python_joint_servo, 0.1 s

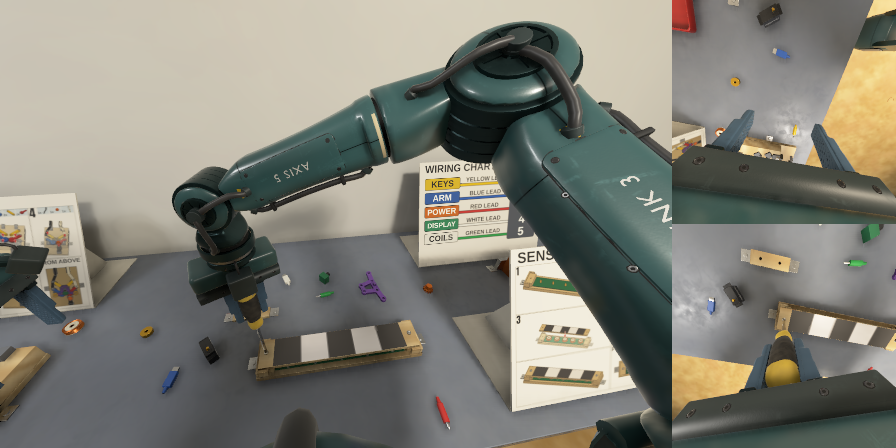R joints 121 -6 -112 90 -56 68 58, 366 99 187, -1 0 -100, 41 -91 0, 29. L joints 119 88 -105 123 -82 101 -55, 328 386 212, 0 0 -100, -100 0 0, 80. Torso joints 423. Base. Head -8 34. Camera 117 -12 519, 82 -11 -56, -14 -99 0
right.servo_j([2.106, -0.104, -1.962, 1.570, -0.982, 1.189, 1.021])
right.gripper.move(0.029)
left.servo_j([2.074, 1.542, -1.826, 2.143, -1.425, 1.771, -0.957])
left.gripper.move(0.080)
torso.move(0.423)
base.move(0.000, 0.000, 0.000)
head.move(-0.138, 0.600)

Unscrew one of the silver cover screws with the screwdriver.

right.servo_j([2.050, -0.089, -1.909, 1.562, -1.047, 1.253, 0.545])
right.gripper.move(0.000)
left.servo_j([2.077, 1.540, -1.823, 2.142, -1.421, 1.775, -0.956])
torso.move(0.422)
head.move(-0.137, 0.599)
